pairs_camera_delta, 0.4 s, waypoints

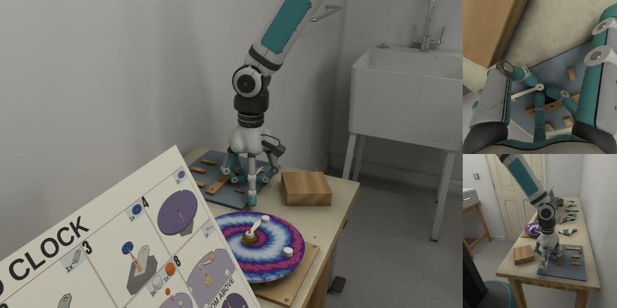R 43 65 1050, 0 90 43, -96 -13 26, 23, tips 0 -20 133, 112 -36 130, 11 16 133, -12 16 132, -113 -37 129. Base. Camera 524, 1 -90 -43

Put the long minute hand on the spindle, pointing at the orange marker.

position x=+0 y=+3 z=+1 rotation rx=+0.0 ry=+0.0 rz=+0.0 grip=-4 thumb thumb_x=+0 thumb_y=+4 thumb_z=+0 index index_x=+2 index_y=+0 index_z=-2 middle middle_x=-2 middle_y=-3 middle_z=+0 ring ring_x=+2 ring_y=-2 ring_z=+0 little little_x=+0 little_y=+0 little_z=+0 | base forward=+0 left=+0 turn_left=+0.0
